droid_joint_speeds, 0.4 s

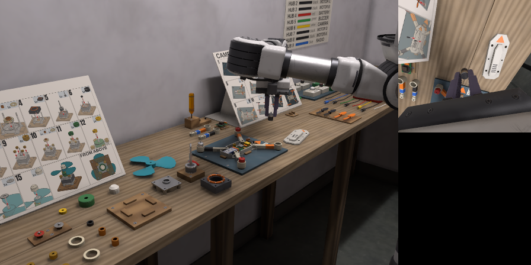R joints -39 98 93 112 83 84 -14, 679 -138 84, 1 0 -100, -86 -51 0, 17. Torso joints 606. Base. Camera -33 947 504, 65 -67 -36, -71 -70 0

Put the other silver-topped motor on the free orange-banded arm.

[-0.57, 0.05, -0.11, 0.59, -0.03, 0.00, -0.22, 0.89, 0.000, 0.000, 0.000, 0.000]
